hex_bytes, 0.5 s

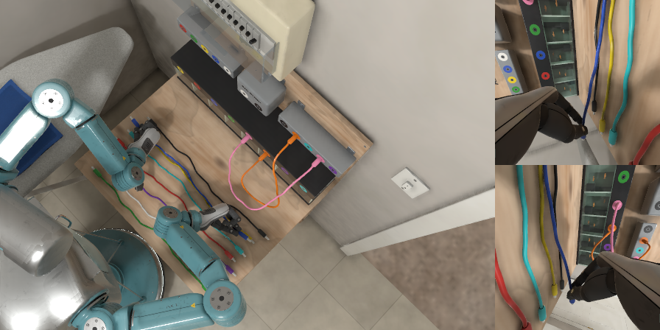R -32 1427 152, 62 62 -48, 64 -5 77, 0, tips 15 39 126, 17 54 126, 6 44 67. L -330 1427 465, -47 61 63, -78 5 -62, 0, tips 14 -38 125, 16 -55 126, 7 -44 69. Base. Camera 1486, 0 97 24, 100 0 0

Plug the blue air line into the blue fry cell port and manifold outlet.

7FF7E37F5800800800FFD7F380A8017FB7FD7FD8018018157F48207FA800800800FFF800800800800800800800800800800800800
